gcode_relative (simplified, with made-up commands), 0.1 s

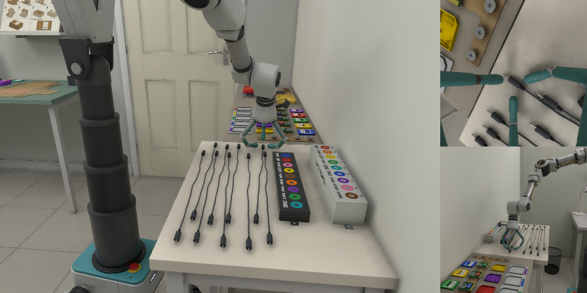R 496 227 -3, -4 35 -94, 11 -93 -35, 38, tips 0 -25 168, 22 13 168, -22 13 167. Base. Camera 611 -817 426, -24 90 -38, 97 25 0

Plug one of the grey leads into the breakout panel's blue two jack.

G91 G1 X0.0 Y-0.3 Z-3.7 A0.0 B0.0 C0.0 S29.4
M100 (thumb) 0.0 1.8 0.0
M100 (index) -2.2 0.0 0.0
M100 (middle) 1.5 -1.3 0.0
